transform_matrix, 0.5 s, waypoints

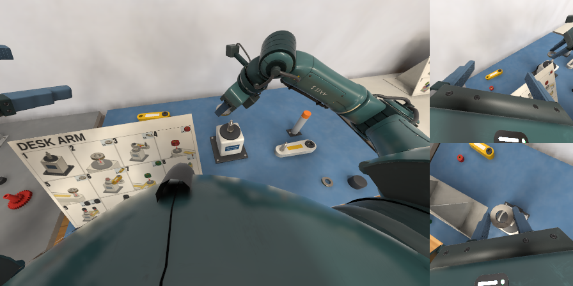R 442 -115 228, 40 34 -85, 66 -75 1, 48. L 392 238 403, 80 -47 -39, -59 -73 -34, 110. Base. Head -12 54. Camera 101 -15 528, 57 -12 -81, -20 -98 0
right matrix: 0.634 0.664 0.396 0.442 0.568 -0.748 0.345 -0.115 0.525 0.006 -0.851 0.228; gripper: 0.048
left matrix: 0.125 -0.592 0.796 0.392 -0.498 -0.732 -0.466 0.238 0.858 -0.338 -0.386 0.403; gripper: 0.110
base: 0.000 0.000 0.000
head: -0.202 0.948

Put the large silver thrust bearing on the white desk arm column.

right matrix: 0.661 0.629 0.409 0.436 0.543 -0.777 0.319 -0.140 0.519 0.011 -0.855 0.204; gripper: 0.043
left matrix: 0.126 -0.592 0.796 0.392 -0.498 -0.732 -0.465 0.239 0.858 -0.338 -0.387 0.402
